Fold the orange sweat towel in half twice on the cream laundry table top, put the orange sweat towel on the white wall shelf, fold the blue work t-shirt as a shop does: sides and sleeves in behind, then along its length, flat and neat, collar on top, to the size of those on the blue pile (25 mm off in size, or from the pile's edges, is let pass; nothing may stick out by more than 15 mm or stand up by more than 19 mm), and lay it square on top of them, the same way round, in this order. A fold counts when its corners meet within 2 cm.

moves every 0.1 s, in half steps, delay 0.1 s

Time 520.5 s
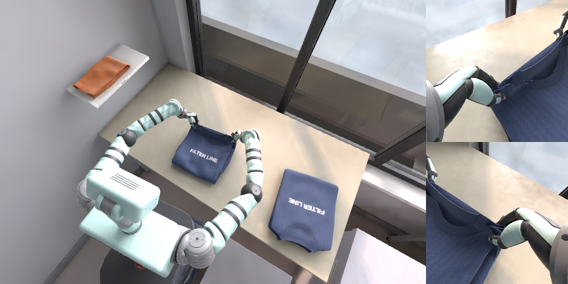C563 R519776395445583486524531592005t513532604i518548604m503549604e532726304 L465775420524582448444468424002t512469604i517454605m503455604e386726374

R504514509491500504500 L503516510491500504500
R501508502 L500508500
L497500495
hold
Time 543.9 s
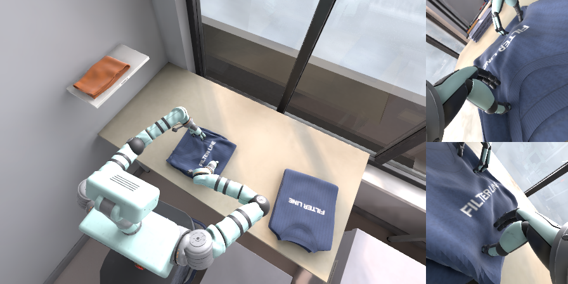C563 R489782353501600502551497586046t514508604i518567605m504567605e539730293 L467782404502600499409502541045t512489604i518432606m503432605e393737368

R517502507500480500500t498501500i500500501 L479504493498480501500
R519504511500480500500t498507500i500497500m500499500 L479502493499478503500
R518502513502480499500t498512500i500494500m500497500 L478502491499478503500m500502500
R518502513502478499500t499516499i500492499m500496499 L477504489498478501500
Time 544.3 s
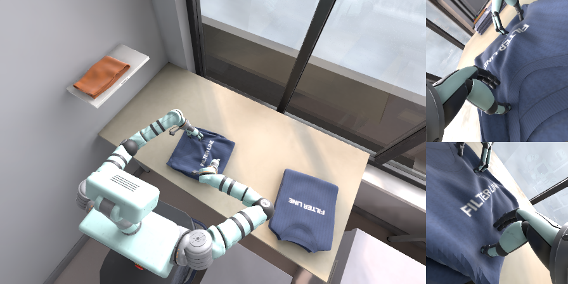C563 R492782355501600502538498592046t515508604i518566605m504567605e543728289 L463783403502600500404502526046t512490604i518432605m503431605e384741368

R519504515502476499500t499512499 L477504489500478500500
R518504518502476499500t499507499m500496500 L478504487500476500500t501500501m501503500
R519502520502474499500t499503500 L477504485498476501500
R519502520502474499500t498501500 L477504485499476503500
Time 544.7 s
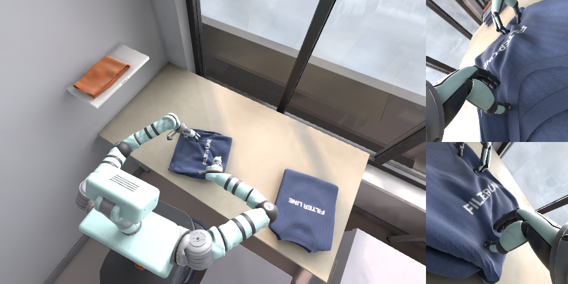C563 R496782359501600503518497598030t515518604i518559604m504562605e546724285 L458783400503600500400503507045t512490605i518432605m504432605e371745367

R517504521500474500500 L479504484499474503500t501499500i499501500
R516504523501474502500m500499500 L478504482498474501500
R517502525503472501500t498501500i500501501 L479506481498474501500
R515502526502472499500 L481506480498472501500m500503500
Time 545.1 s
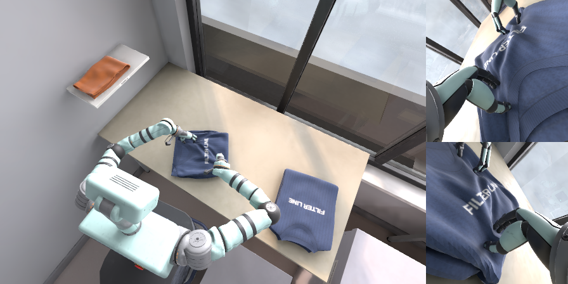C563 R500782364500600503498497600031t514517604i518559605m504561605e547721284 L454783397503600501401503487044t513489605i517433605m504432605e363747365

R513504527502472499500t499501500 L481504480498472501500
R513504527502472499500 L482504478499472503500
R512504528500472500500 L484504477499472503500i501500501
R510504529501472502500t498501500 L486504476498472501500
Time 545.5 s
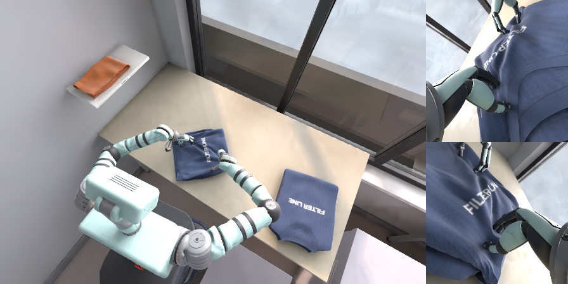C563 R502782369500600502480498598032t515516604i518560605m504561605e547719286 L451783393502600501405503468043t513488605i517433605m504432605e359749364

R508504530503472501500 L488504475498472501500m499502501
R508504530502474499500 L488504477498472501500t500501500
R508504530502474499500 L490506476498474501500
R504504531503472501500 L492506475499474503500
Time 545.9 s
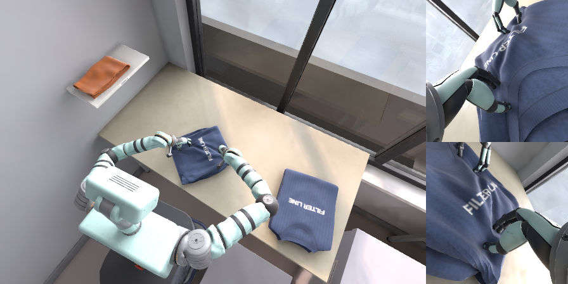C563 R504783376499600502460498592033t515515604i518560605m504561605e545717291 L448783388503600502414503449044t513489605i518432606m503432606e356751361

R502504530503472501500 L494506474497474504500t501501500i500500499
R501504529502474499500 L495504476496474502500m501503500
R500504527500476500500 L496504475498474501500
R497504526501476502500 L496506475498474501500
